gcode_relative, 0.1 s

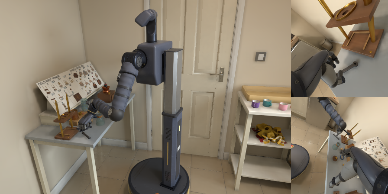R 360 -111 1048, 0 0 -100, 18 98 0, 96, tips 15 -12 123, 21 106 124, 4 106 125, -13 107 122, -28 104 102. L 408 365 804, 0 0 -100, -32 -95 0, 14, tips 17 -27 107, 17 -67 108, 6 -43 74, -10 -40 66, -22 -40 59. Base. Camera -589 1244 1541, 46 -81 -36, -88 -48 -3

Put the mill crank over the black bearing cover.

T2 G91 G1 X0.9 Y-0.5 Z-11.2 A0.0 B0.0 C0.0 S13.7
